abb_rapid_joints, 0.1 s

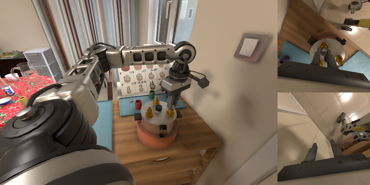R joints 83 117 -72 133 -80 96 -25, 211 -431 194, 0 0 -100, -66 75 0, 44. L joints 100 63 -91 109 -84 96 134, 413 290 200, 0 1 -100, -100 3 0, 20. Torso joints 376. Base. Head 55 33. Camera 91 73 490, 48 69 -54, 82 -57 0
T_ROB_R: MoveAbsJ [82.6,117.4,-72.3,133.1,-79.8,95.9,-24.6], vmax, fine, tool0;
T_ROB_R: g_MoveTo 44.2;
T_ROB_L: MoveAbsJ [100.3,63.3,-91.3,108.8,-83.5,96.4,133.7], vmax, fine, tool0;
T_ROB_L: g_MoveTo 20.1;
Set_torso [375.8];
Set_base [0.0,0.0,0.0];
Set_head [55.0,32.5];

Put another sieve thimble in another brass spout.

T_ROB_L: MoveAbsJ [99.8,63.4,-91.5,109.0,-83.9,95.9,133.7], vmax, fine, tool0;
T_ROB_L: g_MoveTo 0.2;
